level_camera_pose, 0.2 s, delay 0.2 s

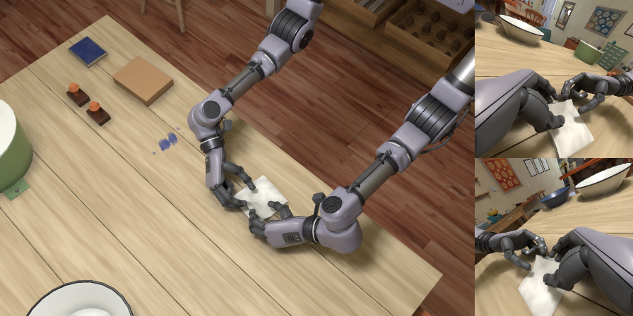R -16 1085 548, 77 52 -38, -48 7 -87, 34, tips 15 23 124, 23 71 125, 5 71 125, -11 40 66, -27 38 60. L 27 1085 503, -40 52 76, 86 -7 50, 33, tips 15 -23 124, 23 -71 125, 5 -71 125, -11 -40 66, -27 -37 61. Base. Camera 1120, -3 86 52, 100 3 0
R496771387577552462452507413034t500500500i500500500m500500500r500500500l500500500 L507771376460552576586493550033t500500500i500500500m500500500r500500500l500500500 B500500500

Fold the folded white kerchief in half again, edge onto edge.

R493772384569556454453487413034t500499500i500500501r500500499 L503772373452556568586513550033
